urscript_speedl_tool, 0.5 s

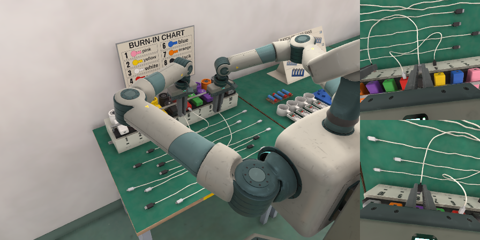R 156 768 1051, -6 99 10, -87 0 -49, 16. L -28 710 950, -5 99 10, -87 0 -49, 12. Base. Camera 1657, -3 62 78, 100 5 0

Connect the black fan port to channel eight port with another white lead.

speedl(in_tool([-0.029, 0.000, 0.041, 0.00, 0.00, 0.00]), a=5) # right
rq_move(255) # right
speedl(in_tool([-0.035, 0.000, 0.032, 0.00, 0.00, 0.00]), a=5) # left
rq_move(255) # left
set_base([0.000, 0.000, 0.000])
